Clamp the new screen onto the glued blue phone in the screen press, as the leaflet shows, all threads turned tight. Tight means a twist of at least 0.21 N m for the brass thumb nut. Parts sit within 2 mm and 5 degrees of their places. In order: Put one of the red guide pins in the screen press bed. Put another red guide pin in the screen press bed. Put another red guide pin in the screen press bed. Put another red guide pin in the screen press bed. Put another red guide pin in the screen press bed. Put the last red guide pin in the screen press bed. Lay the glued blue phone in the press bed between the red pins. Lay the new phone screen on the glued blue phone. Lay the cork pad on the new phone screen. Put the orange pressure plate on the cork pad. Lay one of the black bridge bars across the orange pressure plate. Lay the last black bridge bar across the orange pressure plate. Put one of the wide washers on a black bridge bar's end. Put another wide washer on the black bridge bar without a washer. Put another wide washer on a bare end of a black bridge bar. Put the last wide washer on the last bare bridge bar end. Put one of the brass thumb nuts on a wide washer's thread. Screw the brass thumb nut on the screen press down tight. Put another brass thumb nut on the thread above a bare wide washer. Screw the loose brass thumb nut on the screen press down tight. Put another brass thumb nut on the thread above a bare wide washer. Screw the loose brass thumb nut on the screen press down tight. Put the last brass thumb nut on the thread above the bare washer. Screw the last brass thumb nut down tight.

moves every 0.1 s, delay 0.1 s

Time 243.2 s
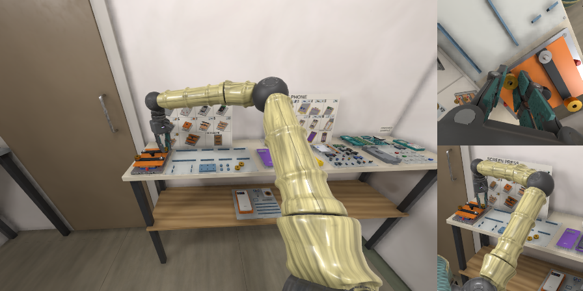C530 R429596415499600500424500435023e543525377 E465528

R499500499500509500500
R500500500500500500500
hold
hold
hold
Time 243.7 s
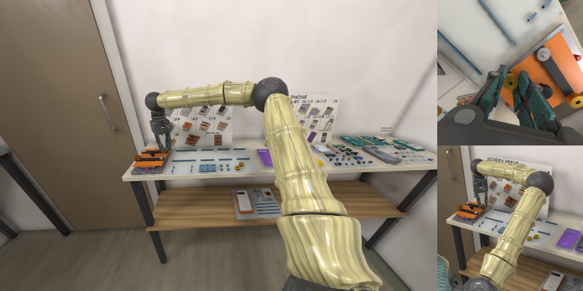C530 R429596416500600500420500439023e543526377 E465528

hold
R499500499500499500510
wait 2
R500499500
hold
R500495500
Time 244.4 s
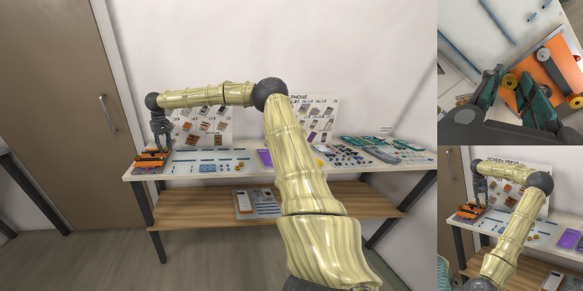C530 R429596415500600500421500439033e543526377 E465528

R500490500
R505482498500502500500
R512476497500505500500
R524480495500509500500
R535489492500513500500e536494494
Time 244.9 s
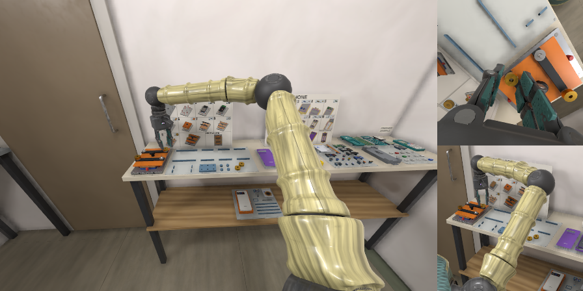C530 R431589415499600500419500441033e545522375 E465528

R543499491500516500500e544498494
R547504491500517500500e546500493
R547507490500518500500e546501492
R547508490499518500500e546503491
R548508490499518499500e545505490
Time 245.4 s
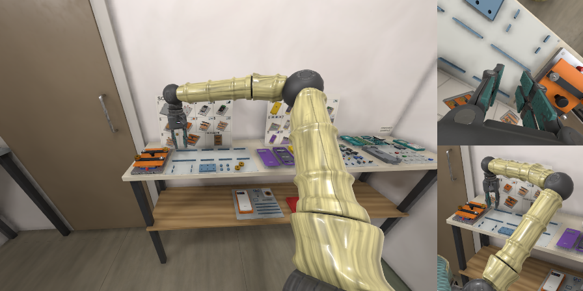C530 R454588410499600501405499467033e568521371 E465528

R548509490500518499500e546508489
R548509490500518500500e546510488
R547508490499518500500e545512487
R548508490499518499500e545515486
R548508490499518499500e545519486
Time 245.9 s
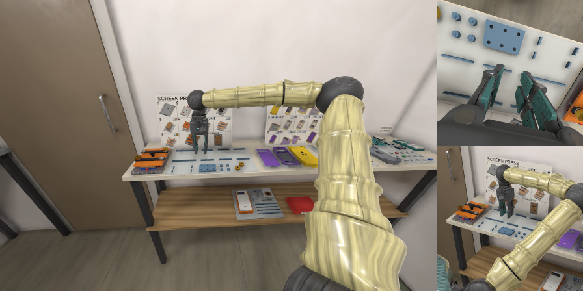C530 R480593405498600501400498501033e594525365 E465528

R547508490500518499500e545522485
R547508490500518499500
R547509490500518500500
R548509490499518500500
R547508490499518499500
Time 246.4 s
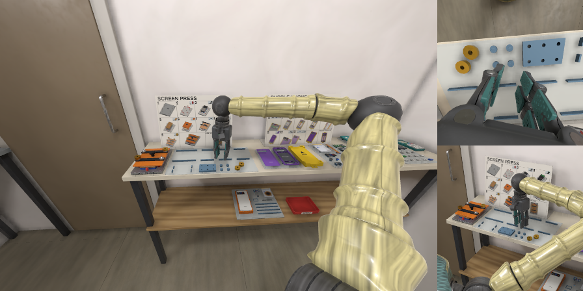C530 R505598400498600501406498534033e619539356 E465528

R544508491499517499500e537546484
R535506492500513499500e528547489
R524504495500509499500e517537494
R513502498500505499500e508521497
Re501507500
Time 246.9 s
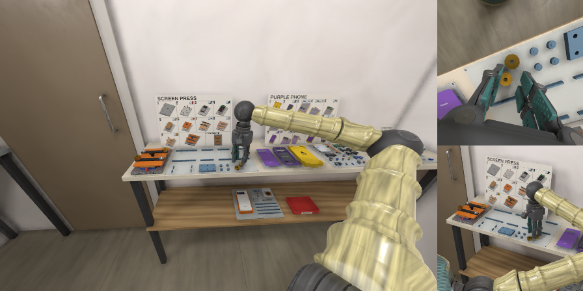C530 R526601396498600501418498558033e636562348 E465528

hold
hold
R500501500
R501504500499501500500
R499507499e500507502
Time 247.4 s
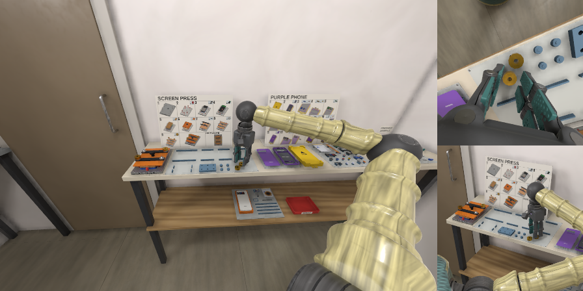C530 R527602396499600501419498559033e637564348 E465528

R499509499e500509502
R500508500e501508501
R500505500
hold
hold
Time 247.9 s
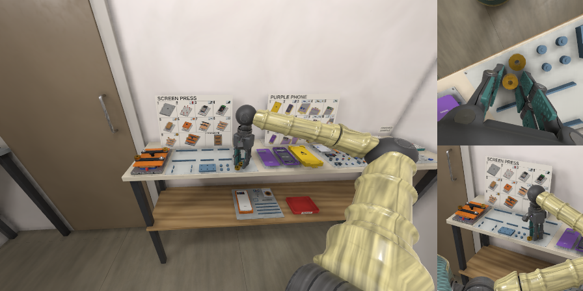C530 R527606396499600500420499560033e637567349 E465528

R499500499500500500484
hold
hold
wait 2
R500499500500500500493
R500499500500500500504
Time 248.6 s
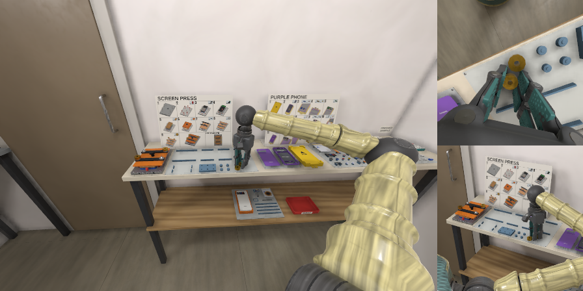C530 R527606396499600500420499560023e637567349 E465528

hold
hold
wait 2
R499493499
R498486499501499500500
R491479501501496500500
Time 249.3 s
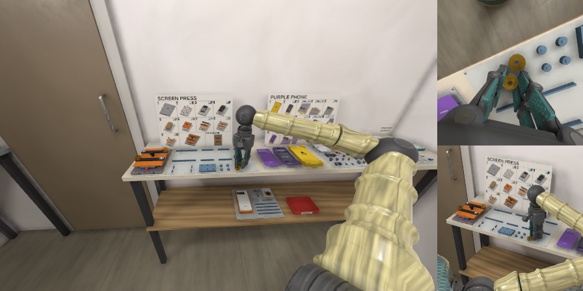C530 R527605396499600500420499560023e637567349 E465528

R483475502500493499500
R470479504500489499500
R460486505500485500500
R456492506500483500500
R455495506500482500500
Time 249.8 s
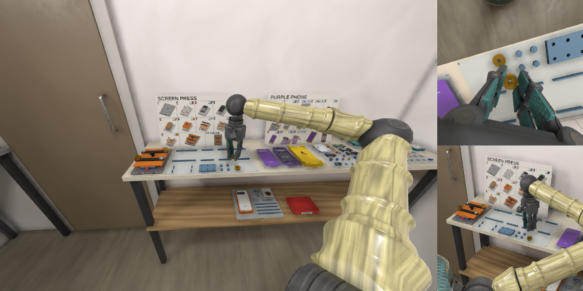C530 R515595397500600500411500545023e627550354 E465528

R453496506500481501500e461470517
R453496506500481501500e460477518
R454496507501482501500e459480517
R453497507501482501500e458481515
R453497506500481501500e457484515
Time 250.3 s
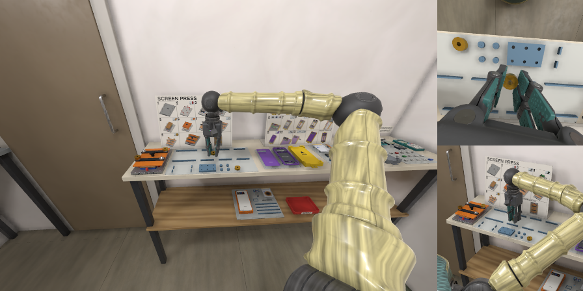C530 R490592401500600500401500513023e605534364 E465528

R453496506500481500500e456485514
R453496507500482500500e456488513
R453496507501482501500e456491512
R453496507501481501500e457493511
R454496506500481501500e456495511
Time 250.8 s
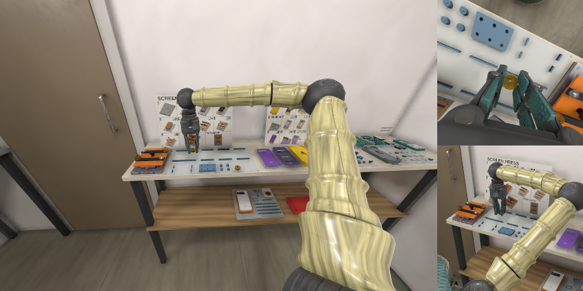C530 R465590404500600500402500478023e580526371 E465528

R453496506500482501500e456498510
R453497507501482500500e455499508
R453497507501481500500e455500507
R453497507500481501500e455502506
R454497506500482501500e455504505
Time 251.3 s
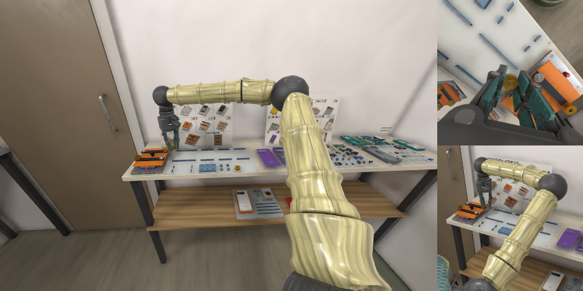C530 R440589408500600500416500446023e555525376 E465528

R454499506501482501500e455506504
R454500507501481500500e455507503
R454502507500481500500
R456505506500483501500
R461508505501485501500
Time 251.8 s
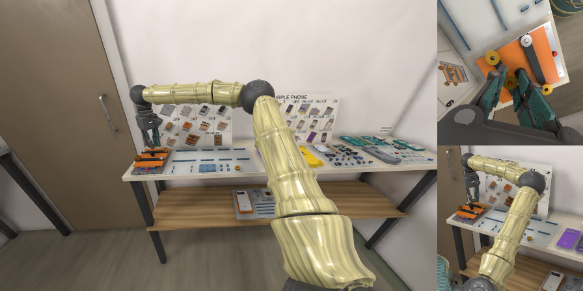C530 R414589412500600499440499420023e530528378 E465528

R472507504501488501500
R482505503501493500500e482509500
R492503502501497500500
R498501501
hold
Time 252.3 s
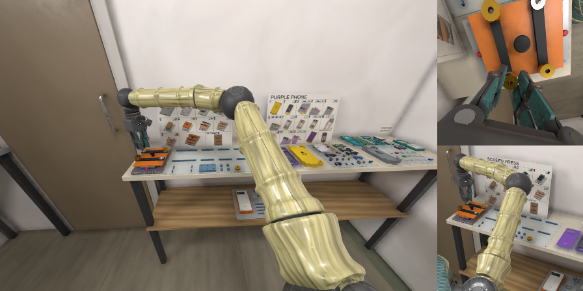C530 R401592413500600500456500410023e516532377 E465528

hold
hold
R500501500
R500502500499500500500
R500502500
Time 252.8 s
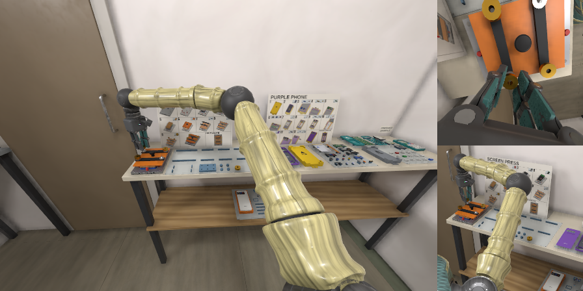C530 R401592414500600500456500410023e516532378 E465528

R500502500
R500502500
R500502499
hold
R500501500
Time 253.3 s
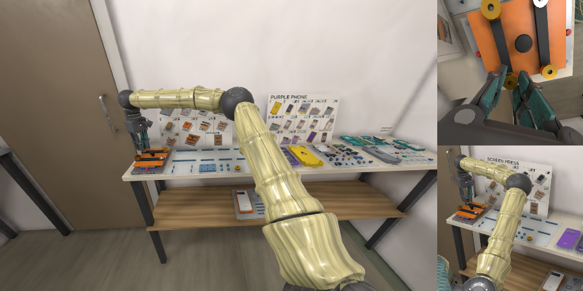C530 R401594414500600499456499410023e516533378 E465528

R500502500
R500503500
hold
hold
R500500499500520500500
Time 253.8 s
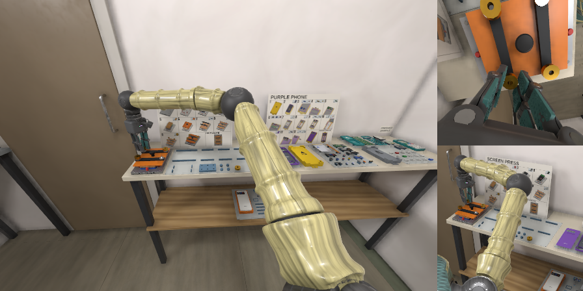C530 R401594414500600499456499410023e516533378 E465528

R500500499501541500500e498490495
R500500499501548500500
R500500499500549500500e497489494
R500500500500549499500
R500500500500548499500e495488493
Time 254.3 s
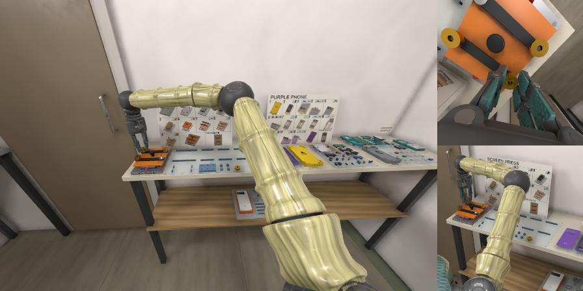C530 R401594414499600500406499465023e515529376 E465528

R500500499501549499500
R500500500501549499500e495487491
R500500500500549499500
R500500500500548499500e494488491
R500500500500549499500
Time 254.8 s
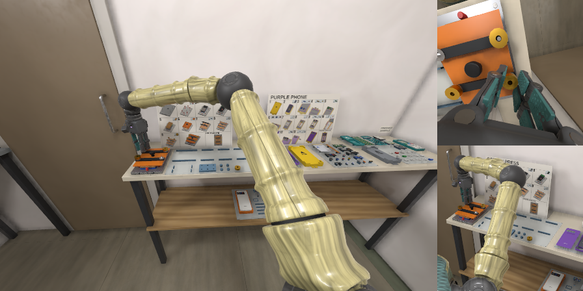C530 R401595414500600499415500553023e512522371 E465528

R500499500500549499500e493487489
R500499500501548499500
R500499500501545499500e492488489
R500499500500528499500
R500499500500510499500
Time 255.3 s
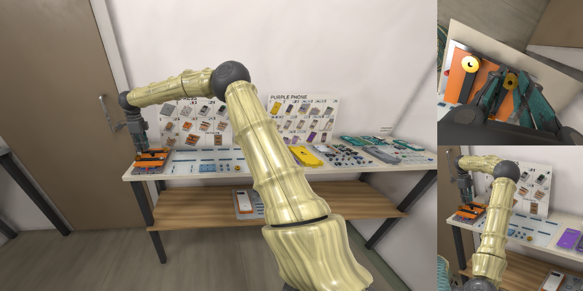C530 R401595414500600499484501599023e509515366 E465528

hold
R500499500500500500500
hold
R500499500500499500510
R500499500500496500509
R500499500500490500500
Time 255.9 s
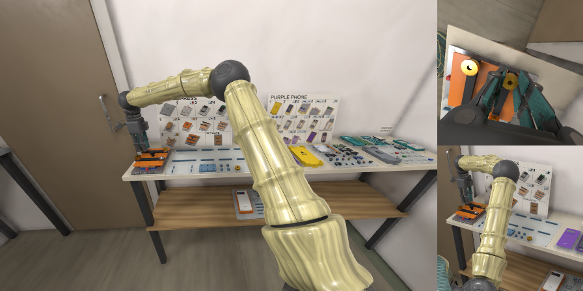C530 R401595414500600499487501599029e508514365 E465528

R500500499500473500500
R500501499500455500500e508513511
R500501500500447500500
R500501501499446500500e508517513
R499499499499446500500
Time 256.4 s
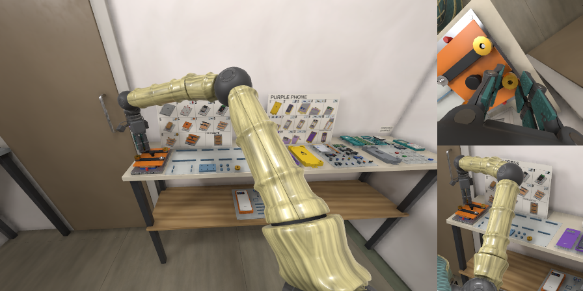C530 R401595414500600500427500568032e511519369 E465528

R500500499499446501500e507516511
R500500499500446500500
R500501500500446500500e505516510
R499500500500446500500
R500500500499446500500e505515509
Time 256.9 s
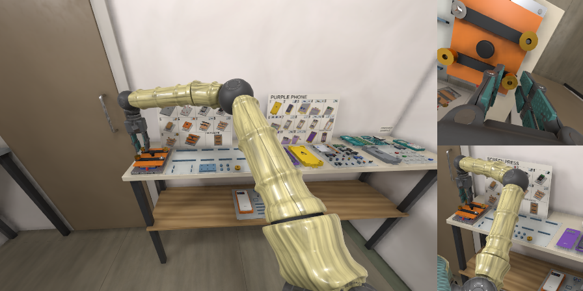C530 R401595414500600500404500474032e514527374 E465528

R500500499499446500500
R500500499500446500500e504514507
R500500499500447500500
R499500500499448500500e502513506
R499500500499448500500
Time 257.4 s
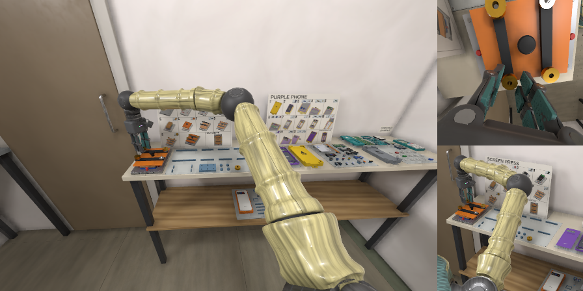C530 R401594414500600500470500404032e516534378 E465528

R500500499500448500500e502512506
R500500499500449501500
R500500500499449501500e502510504
R500500500500448500500e500511504
R499500499500448500500
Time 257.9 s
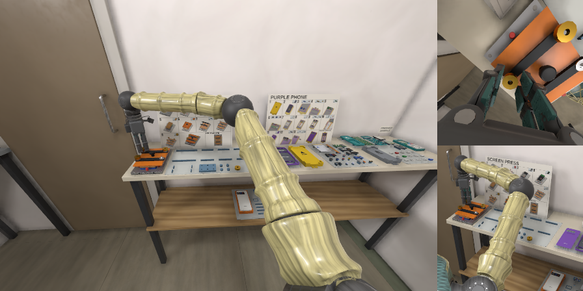C530 R401594414499600499562500422032e517540381 E465528

R499500499500449500500e500510504
R500499499500449500500
R500500500500448500500e501509503
R499500500499448500500
R499500500499449500500e499510503
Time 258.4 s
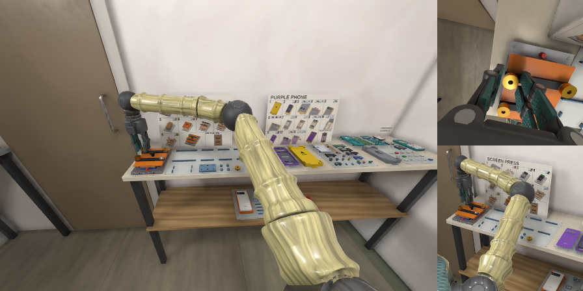C530 R401595414500600499600500507032e517545383 E465528

R500500499500449500500
R500500499500453500500e501508502
R500499500500465500500
R500500500500479500485
hold
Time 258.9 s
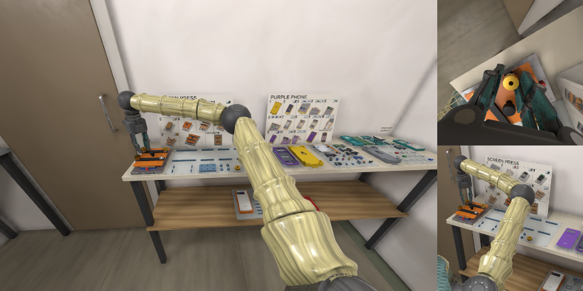C530 R401595414500600499565500576031e517549384 E465528

R500500499500504500500
R499500498500516500500e500500500
R499500498500528500500e500490497
R499500498500542500493e498465488
R499500498500552500504e496452481
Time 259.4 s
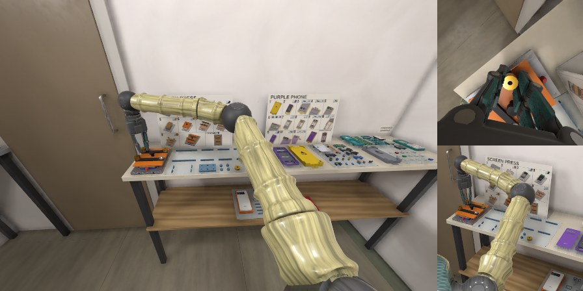C530 R401595414500600499577500563023e517547383 E465528

R499499499500554500500
R500499499500554499500
R500499499500554499500e497485492
R499499499501553499500
R499499499501554499500e496488493
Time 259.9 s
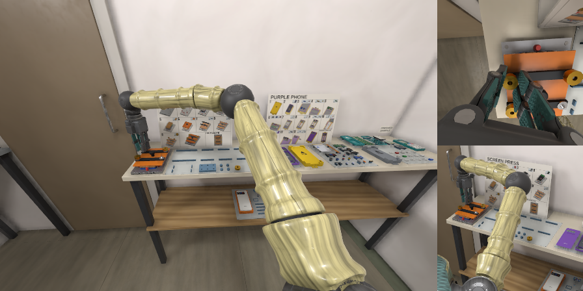C530 R401595414499600499593500462023e516531377 E465528

R499499499500553499500
R499499499500553500500
R499499499500553499500e494485490
R499499499500553499500
R499499499501555500500e494485489
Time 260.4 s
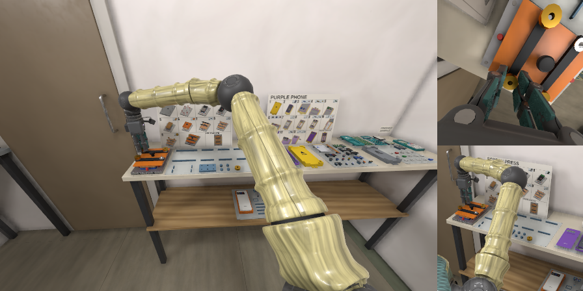C530 R401595414500600499519499402023e513524372 E465528

R500499499501556500500
R500499499500555500500e492484488
R500499499500555499500
R499499499500556499500e489484486
R500499499500555499500
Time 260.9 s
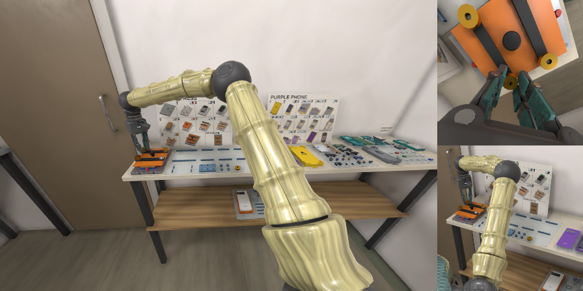C530 R401595414499600499425499434023e509515366 E465528

R500499500501555499500e488485484
R500498500501555499500
R500498500500556499500
R500498500500556499500e484486481
R500498500501555499500
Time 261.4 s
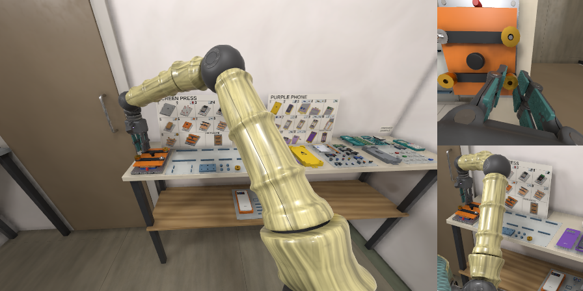C530 R401595414499600499405500532023e503507357 E465528

R500498500501555499500e482487480
R500498500500555499500
R500498500500555499500e480489479
R500498500500554499500
R500497500500534499500
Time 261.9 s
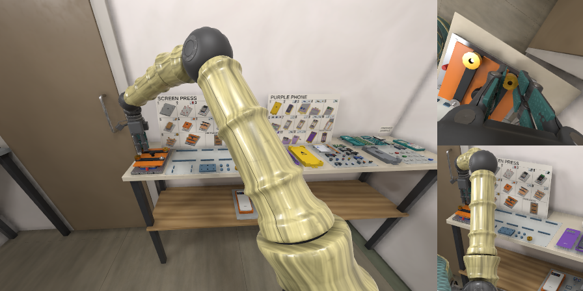C530 R401596414499600499479501598023e494500347 E465528

R500497500501513499500
Re500500500
hold
hold
R500497500500496500510
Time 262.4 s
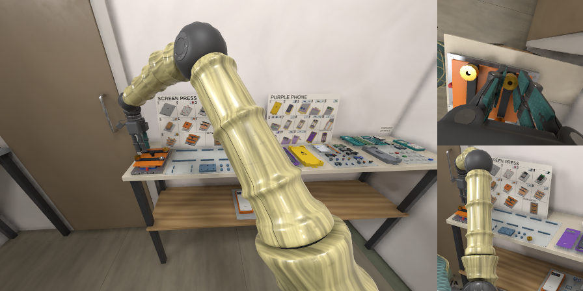C530 R401595414500600499500501600023e490499343 E465528

R500497500500489500509
R500498500500471500500
R500501499500455500500e516508517
R500502499500447500500
R501501500500446500500e518512521
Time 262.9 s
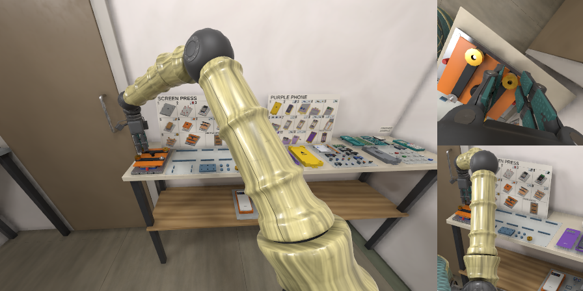C530 R401595414500600499452500588032e494500347 E465528

R500500499500446500500
R500500500499446500500e516514520
R499501499499446500500
R500500500500446500500e515516519
R500500499500446500500
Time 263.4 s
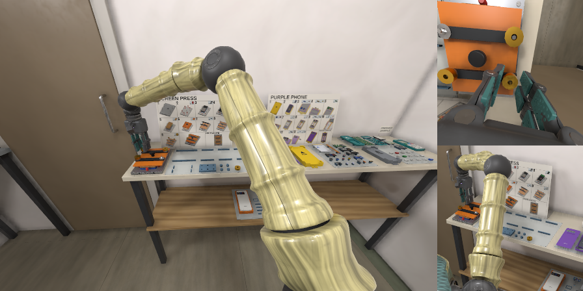C530 R401595414500600500400500505032e503507358 E465528

R500500500499446500500
R499501499499446500500e511517516
R499500499500446500500
R500500500500447501500
R500499500499446500500e509516513
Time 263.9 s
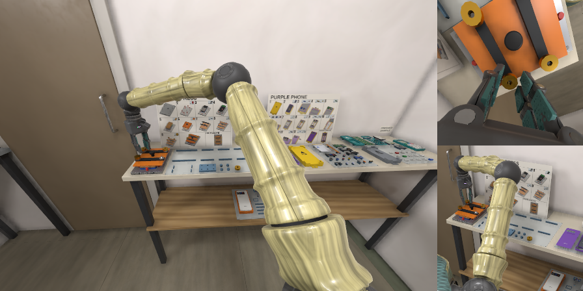C530 R401595414500600500444500417032e509516366 E465528

R500500499499446500500
R500501500499446500500e507517512
R500500499500446500500
R499500499500446500500e505515509
R499500499499446501500
